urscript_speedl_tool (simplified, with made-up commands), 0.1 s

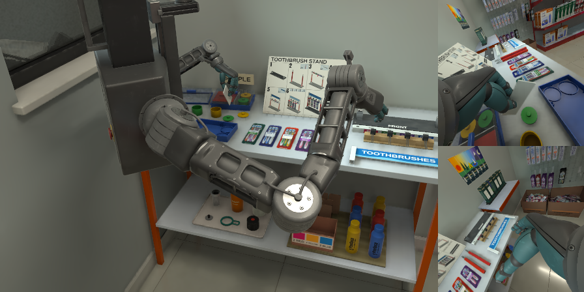R 379 529 1095, -8 64 76, 95 27 -13, 96, tips 15 -12 123, 21 106 124, 4 106 125, -13 107 122. L 4 748 1749, -3 97 -26, -94 6 34, 0, tips 14 -38 124, 23 -51 126, 6 -52 126, -10 -43 56. Base. Camera 871, -3 51 86, 100 6 0

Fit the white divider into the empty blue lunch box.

right: speedl(in_tool([0.000, 0.000, 0.000, 0.00, 0.00, 0.00]), a=5)
right: rq_move(0)
right: set_thumb([0.000, 0.000, 0.000])
right: set_index([0.000, 0.000, 0.000])
right: set_middle([0.000, 0.000, 0.000])
right: set_ring([0.000, 0.000, 0.000])
left: speedl(in_tool([0.000, 0.000, 0.000, 0.00, 0.00, 0.00]), a=5)
left: rq_move(255)
left: set_thumb([0.000, 0.000, 0.000])
left: set_index([0.000, 0.000, 0.000])
left: set_middle([0.000, 0.000, 0.000])
left: set_ring([0.000, 0.000, 0.000])
set_base([-0.107, -0.119, 0.00])
